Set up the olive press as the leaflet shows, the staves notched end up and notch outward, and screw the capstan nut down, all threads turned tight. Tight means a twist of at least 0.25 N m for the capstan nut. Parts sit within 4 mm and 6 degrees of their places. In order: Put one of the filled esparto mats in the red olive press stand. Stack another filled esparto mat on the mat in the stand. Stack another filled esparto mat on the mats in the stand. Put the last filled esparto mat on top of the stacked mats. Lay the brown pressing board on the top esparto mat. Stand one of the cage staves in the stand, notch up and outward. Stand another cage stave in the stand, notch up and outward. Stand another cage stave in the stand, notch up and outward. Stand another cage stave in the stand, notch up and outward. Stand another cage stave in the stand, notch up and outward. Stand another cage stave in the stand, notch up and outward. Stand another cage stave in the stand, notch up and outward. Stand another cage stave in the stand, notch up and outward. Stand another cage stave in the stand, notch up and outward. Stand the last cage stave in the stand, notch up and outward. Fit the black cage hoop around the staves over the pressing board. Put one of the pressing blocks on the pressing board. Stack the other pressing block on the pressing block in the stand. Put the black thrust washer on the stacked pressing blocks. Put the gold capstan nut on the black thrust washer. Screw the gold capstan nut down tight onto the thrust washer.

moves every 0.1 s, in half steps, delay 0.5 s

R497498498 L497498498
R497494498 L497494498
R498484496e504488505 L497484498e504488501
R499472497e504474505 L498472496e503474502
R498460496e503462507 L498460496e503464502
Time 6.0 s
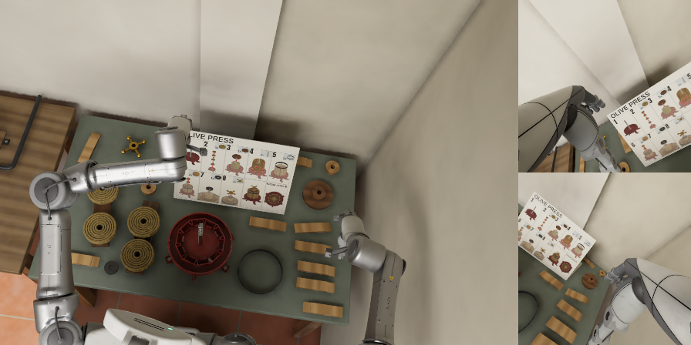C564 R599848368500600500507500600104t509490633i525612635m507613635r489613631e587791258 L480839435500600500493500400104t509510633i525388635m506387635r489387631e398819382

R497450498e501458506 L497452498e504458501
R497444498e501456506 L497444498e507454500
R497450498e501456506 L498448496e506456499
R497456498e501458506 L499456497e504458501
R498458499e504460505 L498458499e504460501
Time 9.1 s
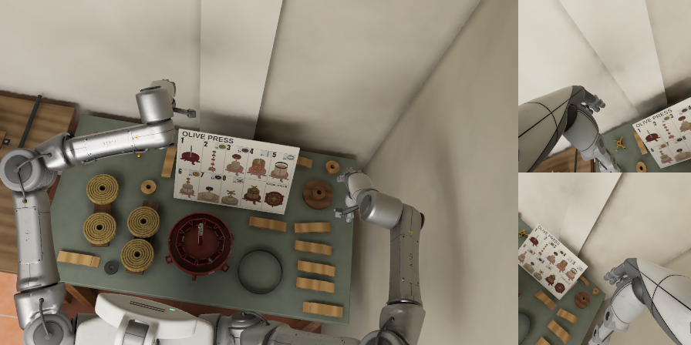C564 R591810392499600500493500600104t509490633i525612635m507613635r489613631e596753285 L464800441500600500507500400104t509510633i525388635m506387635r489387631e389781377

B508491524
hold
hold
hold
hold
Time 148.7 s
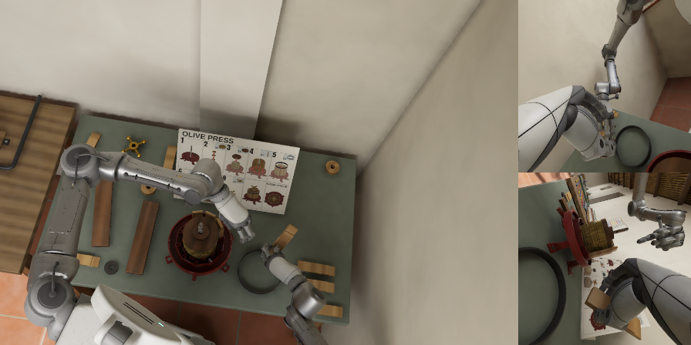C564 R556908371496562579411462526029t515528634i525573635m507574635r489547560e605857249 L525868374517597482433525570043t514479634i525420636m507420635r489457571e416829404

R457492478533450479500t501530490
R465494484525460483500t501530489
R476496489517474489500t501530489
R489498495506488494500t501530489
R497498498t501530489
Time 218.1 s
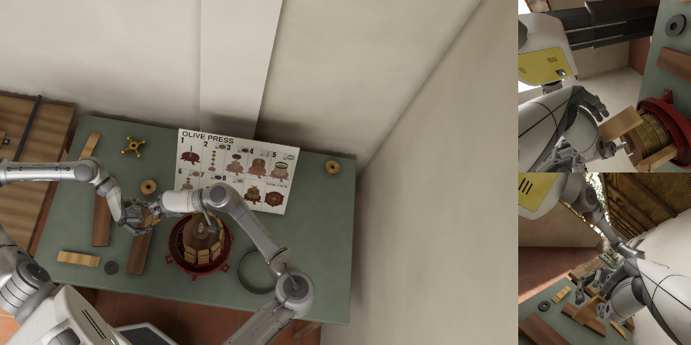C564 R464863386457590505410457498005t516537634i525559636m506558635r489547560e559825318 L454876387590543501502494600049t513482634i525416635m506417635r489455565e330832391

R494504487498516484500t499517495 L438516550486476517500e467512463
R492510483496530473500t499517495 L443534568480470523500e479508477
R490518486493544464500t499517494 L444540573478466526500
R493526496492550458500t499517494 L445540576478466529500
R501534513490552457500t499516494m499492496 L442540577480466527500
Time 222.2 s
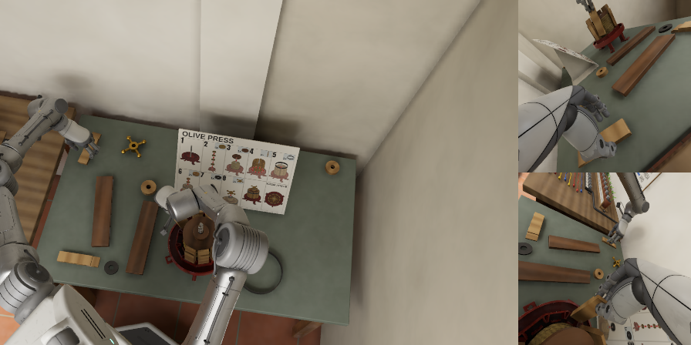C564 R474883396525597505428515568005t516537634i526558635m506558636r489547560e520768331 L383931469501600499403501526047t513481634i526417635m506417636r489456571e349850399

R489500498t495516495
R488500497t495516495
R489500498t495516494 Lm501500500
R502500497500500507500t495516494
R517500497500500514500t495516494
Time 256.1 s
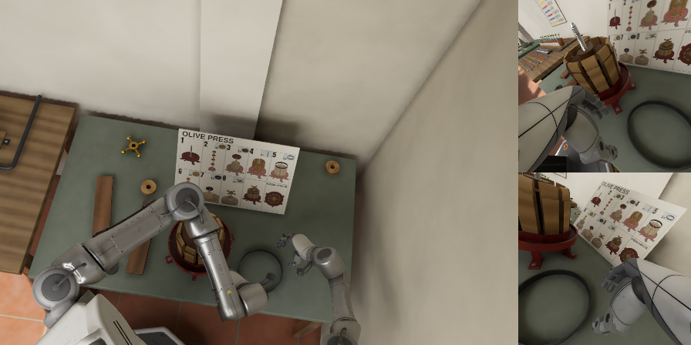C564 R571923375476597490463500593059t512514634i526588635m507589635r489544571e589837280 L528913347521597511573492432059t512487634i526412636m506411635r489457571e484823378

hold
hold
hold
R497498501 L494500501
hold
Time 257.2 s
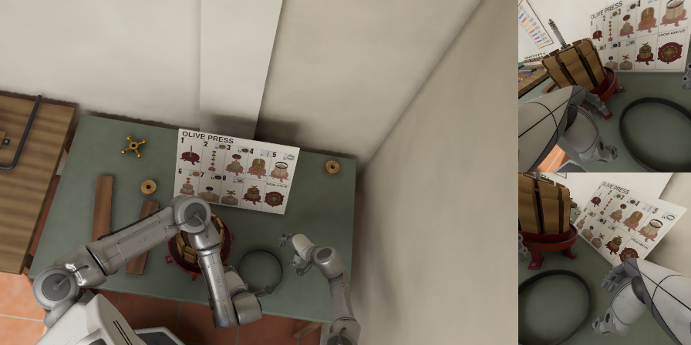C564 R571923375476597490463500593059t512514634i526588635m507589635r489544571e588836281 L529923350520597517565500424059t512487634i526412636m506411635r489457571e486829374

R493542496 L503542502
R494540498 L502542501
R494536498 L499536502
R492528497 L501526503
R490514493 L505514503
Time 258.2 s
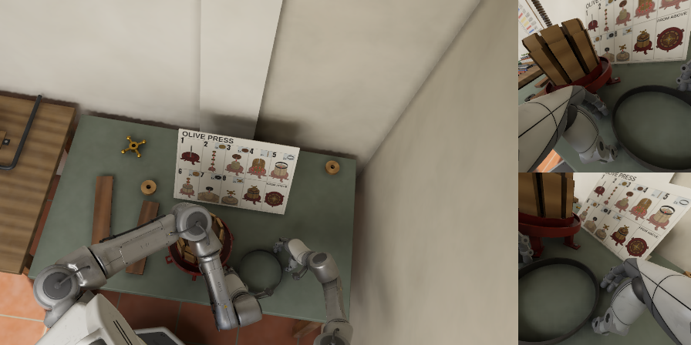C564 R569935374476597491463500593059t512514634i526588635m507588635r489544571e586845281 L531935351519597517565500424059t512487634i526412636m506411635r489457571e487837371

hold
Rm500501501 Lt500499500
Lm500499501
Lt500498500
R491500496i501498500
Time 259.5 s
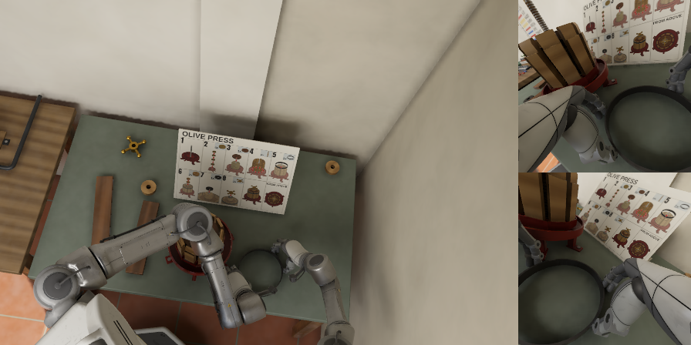C564 R567930373476597491464500593062t512512634i525590635m507589635r489544571e588841279 L533931352519597516564500423062t512488634i525410635m507410636r489457571e487834371

R491416496 L502414504e502416497
R491414496t500505500i501499499m500498499 L503412502i501505500e503414492
R491412496t501509500i500498499m500496499r500500497 L503412502e494424498
R488418497t501509500 L501414503i502505500
R482420502499496502500t500507500r500500497 L494416506501496498500t501496500e487436501
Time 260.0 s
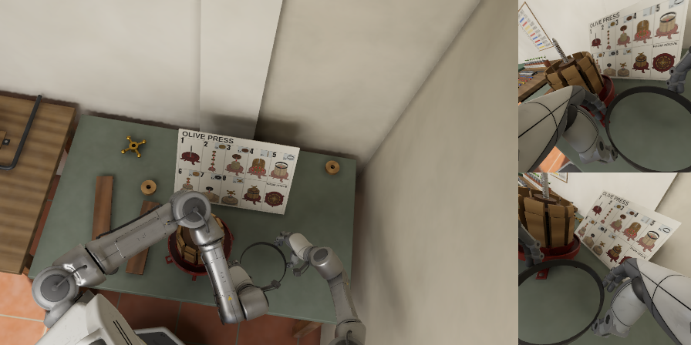C564 R567909373477597491464500593062t512512633i525590636m506589635r489544571e592824276 L533910352519597516564500424061t512488634i525410636m507411636r489457571e486819376

R471424507499494502500t500505500i501497500m500500501r500500497 L487422506501494498500i502506500e488424492
R452434514499488502500t500503500i501498500m500501500r500500497 L476432508500490500500t501496500e483430496
R437442523499484502500t500502500m500502500r500501498 L463442509500486500500e476448508
R422450530499482502500t500502500i501499500 L452448514500482500500i501507499
R416454533499480502500t500501500r500500501 L447452518500478500500
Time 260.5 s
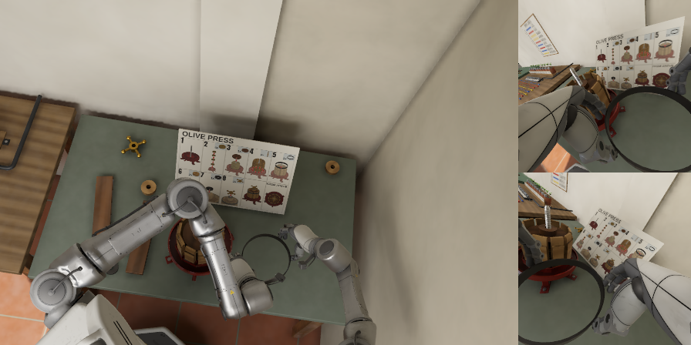C564 R566888373477597491463500593058t513514634i524592635m506586635r489544569e592810274 L532888352520597517565500424060t512487634i526410636m507411636r489457571e484799375

R413456534499478502500t500502500r500500502 L446454517500478500500
R411456532499478502500t500504500i501497500 L447454515503478499500i501507500
R411458530500478500500t500506500m500499500r500500499 L445458514503478499500i501508500
R410464531500476500500i501496500 L444462516500476500500
R404476532499476502500t500507499r500501497 L442474519500474500500t501495500e461476522
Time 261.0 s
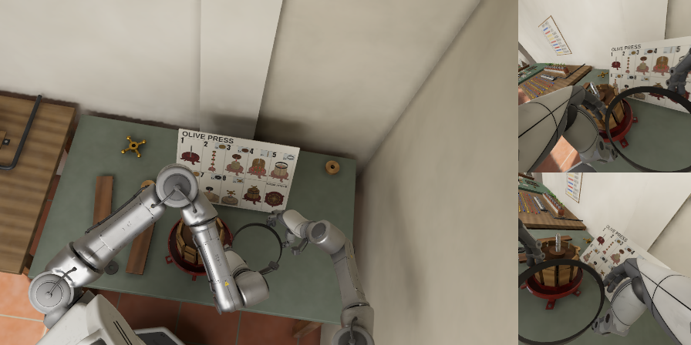C564 R550872381478597487449500586061t512513634i524593635m506587635r489544566e588802283 L520873355517597519577500436060t512487634i526410635m507411636r489457571e477784378

R400486535499474502500t500506499 L442484522502474501500e464482522
R399492534500474500500i501497500 L442492522502474501500i501508500e463490523
R399498534500474500500t500504500 L442496522500472500500i501509500e461494527
R401502530500474500500m500501500r500499501 L442500522500472500500e461498527
R409508526499476502500t500503500i501498500 L448506521502476501500
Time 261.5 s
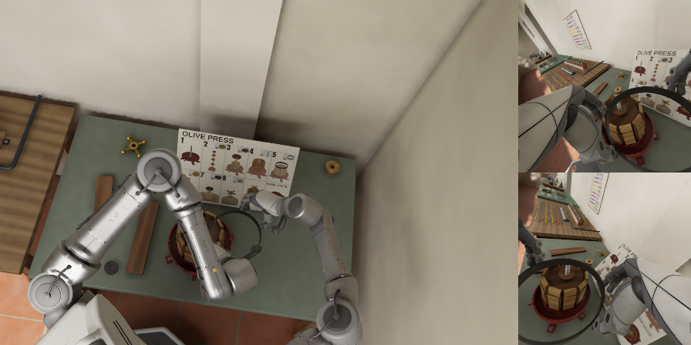C564 R531864389481597483433500574060t512513634i524593635m506587635r489544566e579799299 L506865358513597522587499451060t512488634i526410635m507411636r489457571e467776383

R433524513499484502500t500503500r500499502 L464524515502484501500i500509499
R462542503500490500500t500504500 L482542509502490501500
R483558496t500505500i501497500m500499500 L497556505
R493564493t500506500r500501499 L503560502i501509499
R494554491 L503550502t501494500
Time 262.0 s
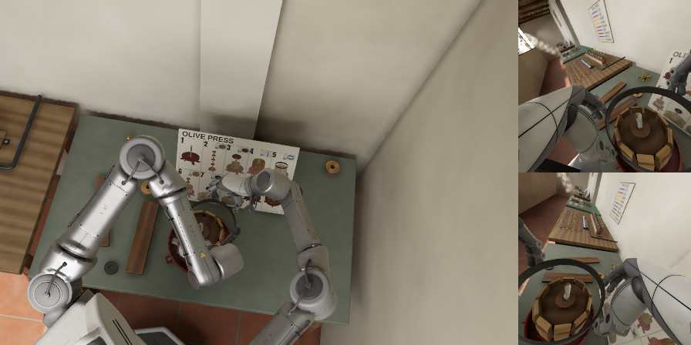C564 R506865400486597479416500555061t512513634i524593635m506587635r489544565e563803317 L489866364507597525597500475060t512487634i526410636m507411636r489457571e457773389

R494536491t500505500 L501534503501500498500e509526504
R492518490 L499516502
Rt500504500 Lt501493499
hold
Rm500501501r500499501
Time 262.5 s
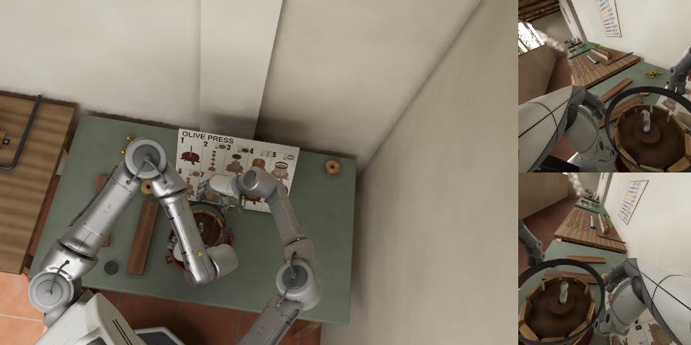C564 R504879401486597478415500552060t512513634i524593635m506587635r489545565e559812321 L488879364505597525597501477060t512488634i525411635m507411636r489457571e460784393

Rt500503500
R496504492t500504500 L505502503t501493500i501510500
R494508491499498502500t500504500 L504506501503498499500
R494512491 L504510501
R494516491t500505500 L503514502
R494516491t500505500 L502516504t501492500
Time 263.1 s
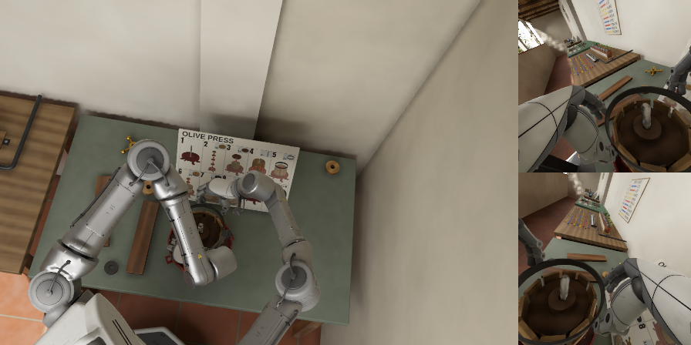C564 R503881401486597479415500552061t512513634i524593635m506587635r489544566e560814321 L488882364506597525597500477060t512488634i526411635m507411636r489457571e461785392

R491516492r500500499 L501514503
R491516492m500499499 L501512503i500510499
R494516491 L501512503
R494516491 L502514504
R494516491 L502514504
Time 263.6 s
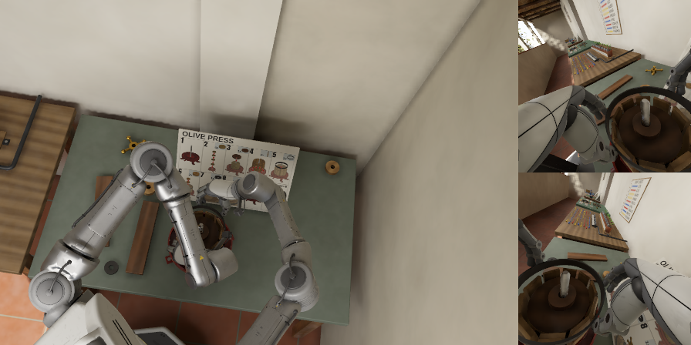C564 R503885401486597479414499552061t512513634i524593635m506588636r489544566e559817322 L488885364505597525598501478060t512488634i526411636m507411636r489457571e462789392

R494512491r500501500 L502510504i501511499
R494508491t500506499 L502504504
Rr500501499 L502500504
hold
hold
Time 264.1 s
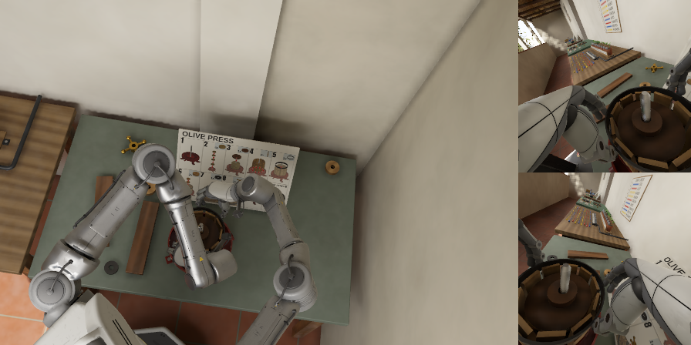C564 R503889401486597479414499552061t512513634i524593635m506587635r489544565e559820322 L488890364505597525598501478060t512487634i525411635m507411636r489457571e464792393

R494500494t500504500m500501500r500499501 L502498501
R495500497t500503500 L501498498
R496498499i501498500r500499502 L501498496
R499498502 L497496493500500500500
R501498506t500504500 L497496491i500508499
R503498507i500498500 L496498488i500504499
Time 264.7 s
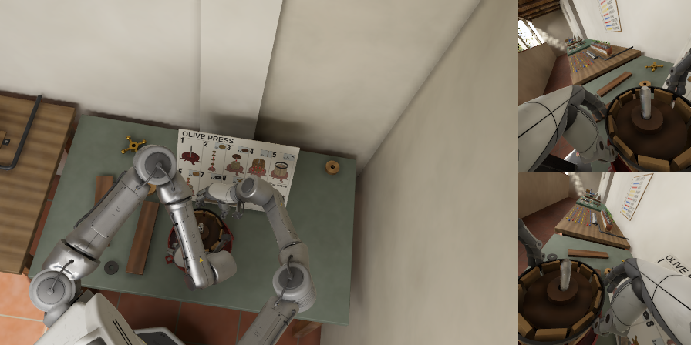C564 R503891401486597479414499552060t512513634i524593635m506587635r489545564e558821322 L488891364505597525598500478060t512487634i526411635m507411636r489457571e464793393

R503498509t500499500i500498500m500501500r500499505 L494498484t500503500i500501500
R505498511 L493498486t499506500i500495501
L495498489t499506500i500492501
R500498500 Lt499504500i499492500
Li499495500
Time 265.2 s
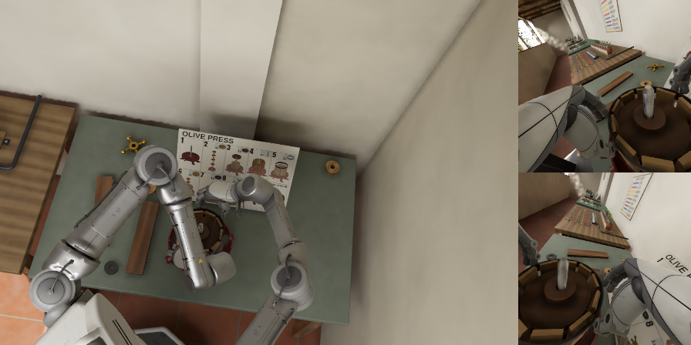C564 R503891402486597478414499552057t513516634i525591635m506587635r489544566e557822323 L487891362505597526598500479048t514480634i526421634m507411636r489457571e465793392

hold
hold
hold
L501498498
R501498496
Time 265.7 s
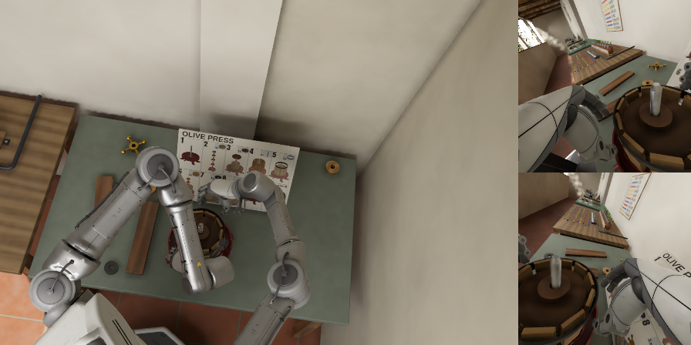C564 R504891404486597478414499552059t513513634i525589635m506588635r489543571e555822324 L487891360505597526598500478058t513486634i526413635m507411636r489457571e465793392

hold
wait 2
R503484507t500498500i501501500m500502500 L495486489t499503500i500497500m500497499
R508464517 L491470482t499506500i500494500m500494499
R517434518501504498500 L486444478500496500500m500494500e490454493
R527412513501508498500t500499500 L477428487498490499500e472442498
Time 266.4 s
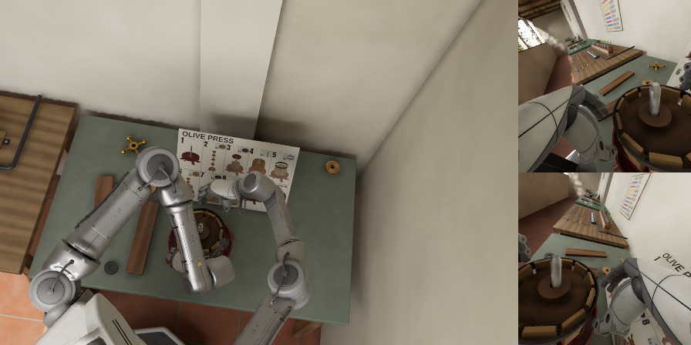C564 R504891404486597478414499552059t513513634i525589635m506588635r489543571e556822324 L487891360505597525598500478059t513487634i525411635m507411636r489457571e465793392

R550406500501520498500 L460446521498472496500e432458530
R570414489501532498500 L440478558496452495500e397484554
R582422485500538500500 L431494579493442496500e371496564
R586428483500540500500 L430498581494440494500e364500556
R591434479501542498500 L434502581494438494500e368506544
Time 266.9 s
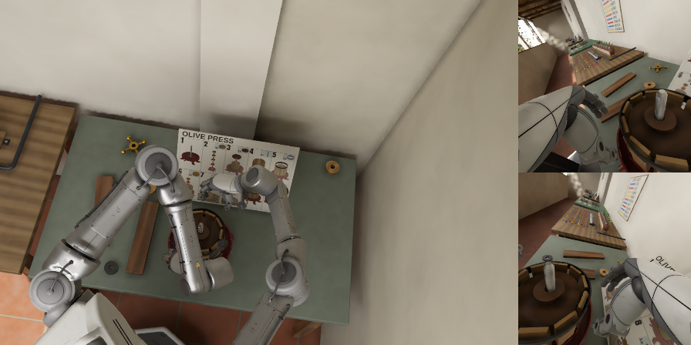C564 R507881408486597479415500553062t512512634i526590635m506590635r489543571e555815325 L485882357505597526598500480070t512492634i525406635m507406635r489457571e463784391

R596440475501544498500 L435508580494438494500e373514533
R600446475501546498500 L440516583494438494500e378520525
R598450479501546498500 L444522585494436494500e391524516
R581460482501538498500 L451528588496434492500e404528511
R558472485499526497500 L454536587496436492500e419532506
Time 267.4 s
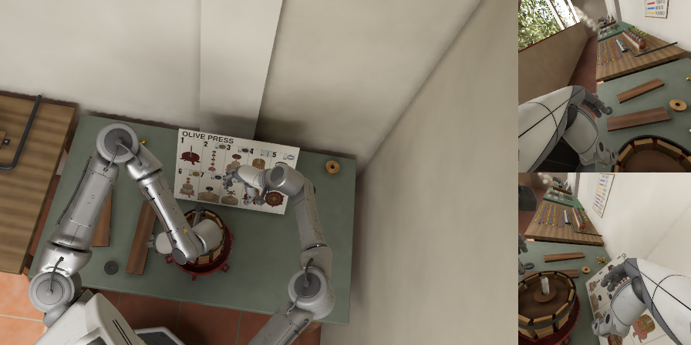C564 R527860406481597485436500577063t512512634i526590635m506590635r489543571e570799309 L468878374500598522596494526071t512492634i525406635m507405636r489457571e430782405

R532484492498514499500 L460544586497436493500e435536505
L465548585496436492500e453540505
L471552584496438492500
L476558583496440492500
L481564579497440493500
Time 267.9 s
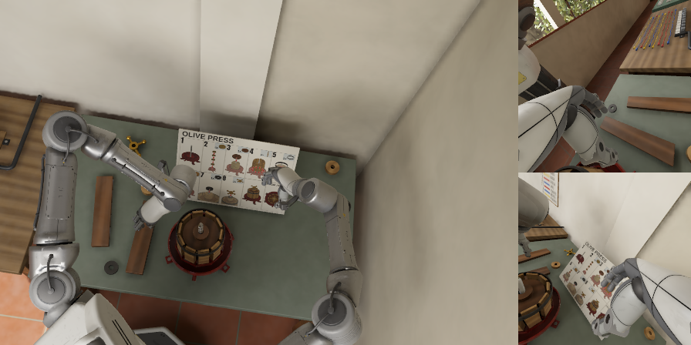C564 R551848401478597494470499595063t512512634i526590635m506590635r489543571e578787295 L454884397495599514564493577071t512492634i525406635m507405636r489457571e400788408

L488566576497442493500e507554512
L495570573497442493500
L498572568497446493500
L497572551497460493500
L499564531499474494500
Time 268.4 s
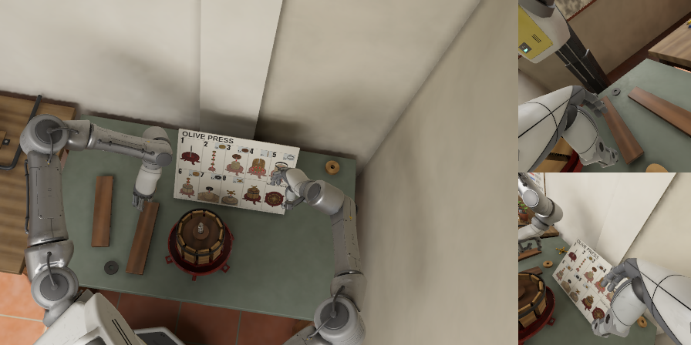C564 R554846401478597494474500597063t512512634i526590635m506590635r489543571e578787294 L445901422496600504504496600071t512492634i525406635m507405636r489457571e390800410

L502540511502488497500e518536505
Le517510504
hold
hold
hold
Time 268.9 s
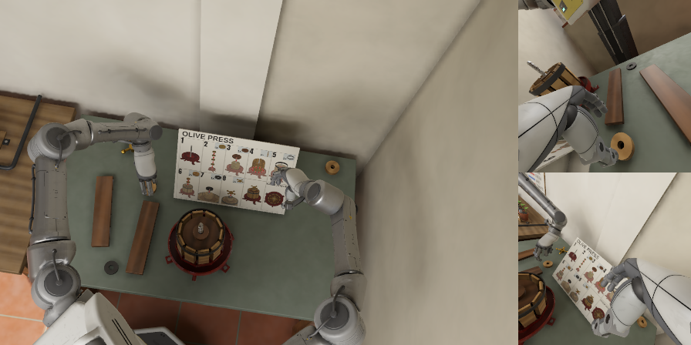C564 R554846401479597494474500597063t512512634i526590635m506590635r489543571e578786294 L443920438499600499462501592071t512492634i525406635m507405636r489457571e393816412

hold
L502498497
L503496495
L503496495
hold
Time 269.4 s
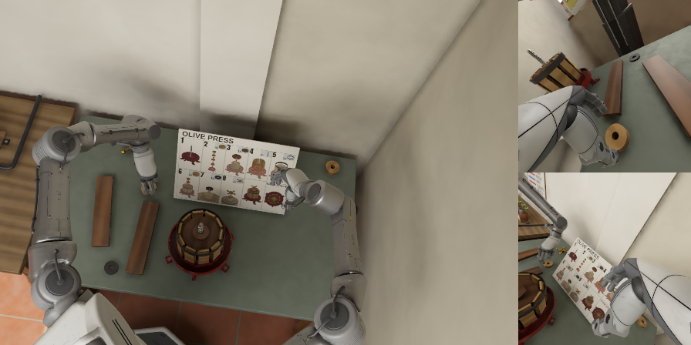C564 R554846401478597494474500597063t512512634i526590635m506590635r489543571e578787294 L443922439500600500461500592071t512492634i525406635m507405636r489457571e394817412

hold
hold
L499516497
L501536496
L502550497
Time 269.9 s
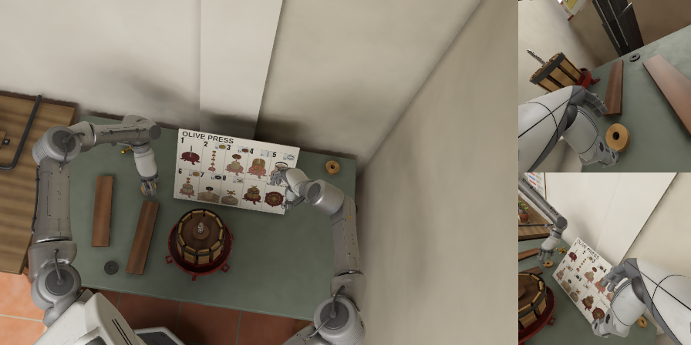C564 R554846401478597494474500597063t512512634i526590635m506590635r489543571e578787294 L444922439500600500461500592071t512492634i525406635m507405636r489457571e394817412

L501552498e517554499
L499538497e510550499
L498520496e510526499
L499506497e512512501
Le507510500
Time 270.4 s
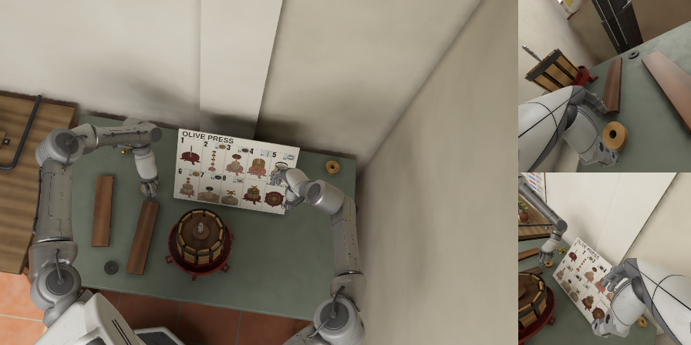C564 R554846401478597494474500597063t512512634i526590635m506590635r489543571e578787294 L444929439500600500461500592071t512492634i525406635m507405636r489457571e396822413

hold
L499498497
hold
hold
L498496496
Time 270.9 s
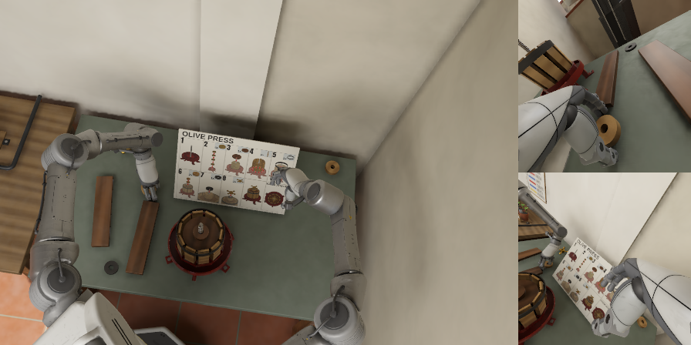C564 R554846401478597494474500597063t512512634i526590635m506590635r489543571e578786294 L444935439500600500461500592071t512492634i525406635m507405636r489457571e396828412

hold
hold
hold
Lt501496500i500504500m500504500
Lt501492500i500508500m500507500
Lt502489500i500510500m500510500
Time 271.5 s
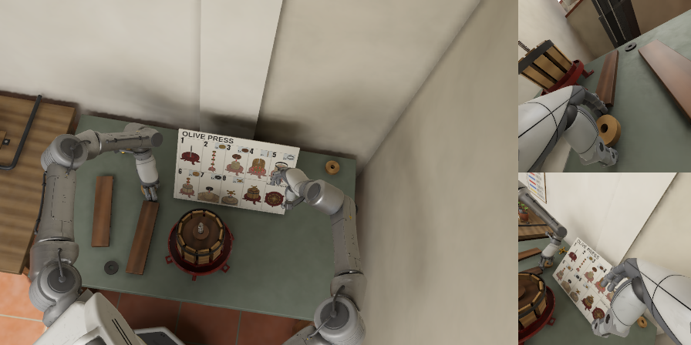C564 R554846401478597494474500597063t512512634i526590635m506590635r489543571e578786294 L443935439500600500461500592071t512492634i525406635m507405636r489457571e396828412

Lt502489500i500511500m500511500
Lt502490500i500511500m500511500
Lt500498500i500501500m500502499
Lt501486498i500504500m499506498r500499498
Lt502473494i499509498m499511496r500500497
Lt503469491i499513497m499515495r500500497
Lt502471492i498513497r500500497
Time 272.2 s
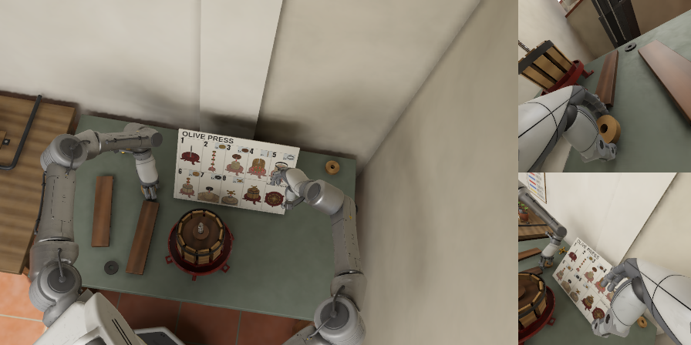C564 R554846401478597494474500597063t512512634i526590635m506590635r489543571e578786294 L443935439500600500461500592048t513482634i525419635m507416636r489457571e396828412

Lt503468491i498517497m500519495r500500497
Lt502469492r500500497
L501490496t502469491r500500497
L501476496t502469491i498515496m500518495r500499497
L499452497t502471492i498514497m500516495r500499497
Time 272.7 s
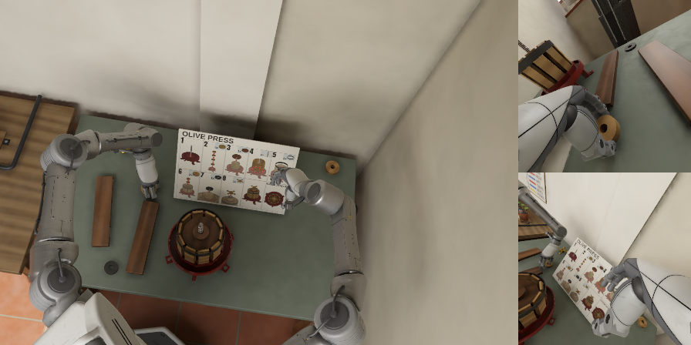C564 R554846401478597494474500597063t512512634i526590635m506590635r489543571e578786294 L443935439500600500461500592044t514478634i526419635m506416635r489457568e396828412

Re497508508 L499426497t502473493i498513497m500515496r500499497e488456499
L499422497t501474494i498512498e486454500
L501436496t501475494r500499498e493466500
L499460497t501475494m500514496
L501482498t501475494r500498499
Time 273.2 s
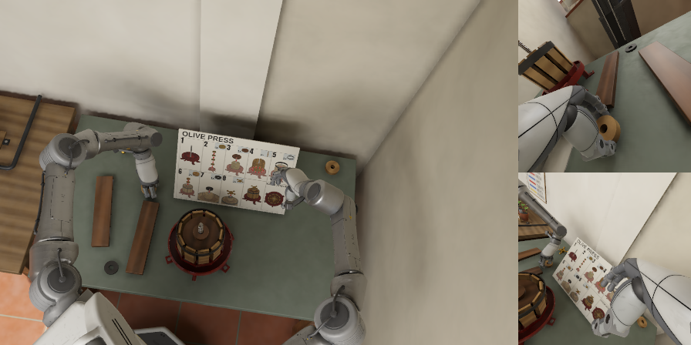C564 R554846401478597494474500597063t512512634i526590635m506590635r489543571e578786294 L443932438500600500461500592044t514479634i526420635m506417635r489456564e394824412

Lt501476494i499511497
Lt501476494
Lt501475494
Lt501473493i498512498m500515496 B502498503
Lt501471493i498513498m500516496 B506493513
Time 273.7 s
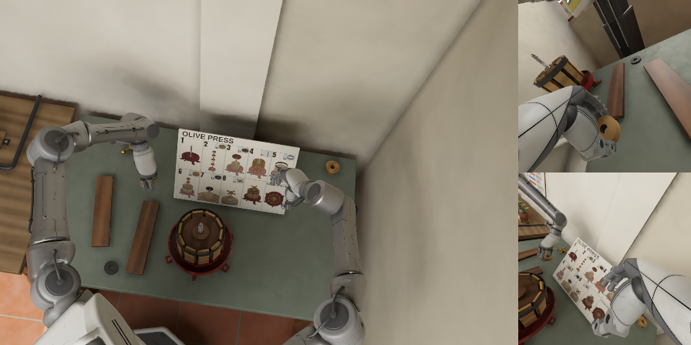C564 R554846401478597494474500597063t512512634i526590635m506590635r489543571e578787294 L443917438500600500461500592045t514479634i525420635m506417635r489454560e390815411

Lt501471493 B513486527
Lt501471492 B521480540
Lt501472493 B527474552
Lt501473493 B532469562
Lt501473493m500515496 B536466569
